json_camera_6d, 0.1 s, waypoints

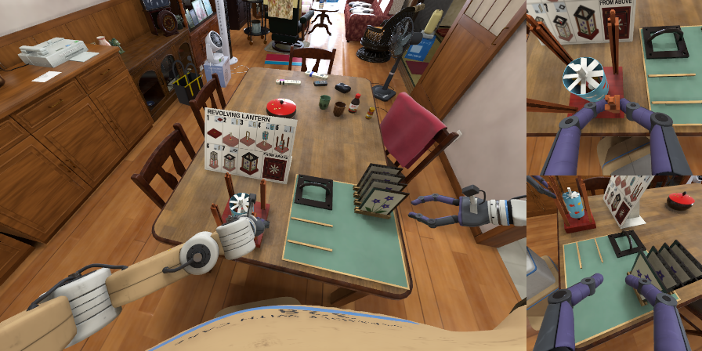R 458 100 608, -64 7 77, 55 -65 52, 32, tips 0 -24 146, 0 24 146. L -31 139 648, 11 5 99, 98 17 -11, 11, tips 0 13 145, 0 -14 146. Base. Head -9 51. Camera 1506, 0 -63 -78
{"right": {"position": [0.458, 0.100, 0.608], "rotation": [-0.534, -0.760, -0.370, 0.555, -0.646, 0.525], "gripper": 0.032, "thumb": [0.000, -0.024, 0.146], "index": [0.000, 0.024, 0.146]}, "left": {"position": [-0.031, 0.139, 0.648], "rotation": [0.175, -0.984, 0.033, 0.979, 0.170, -0.113], "gripper": 0.011, "thumb": [0.000, 0.013, 0.145], "index": [0.000, -0.014, 0.146]}, "base": [0.000, 0.000, 0.000], "head": [-0.158, 0.891]}

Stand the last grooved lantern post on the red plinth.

{"right": {"position": [0.459, 0.100, 0.607], "rotation": [-0.534, -0.760, -0.370, 0.555, -0.646, 0.524], "gripper": 0.032, "thumb": [0.000, -0.024, 0.146], "index": [0.000, 0.024, 0.146]}, "left": {"position": [-0.031, 0.142, 0.650], "rotation": [0.176, -0.984, 0.033, 0.977, 0.171, -0.126], "gripper": 0.000, "thumb": [0.000, -0.014, 0.129], "index": [0.000, 0.025, 0.120]}, "base": [0.000, 0.000, 0.000], "head": [-0.172, 0.901]}
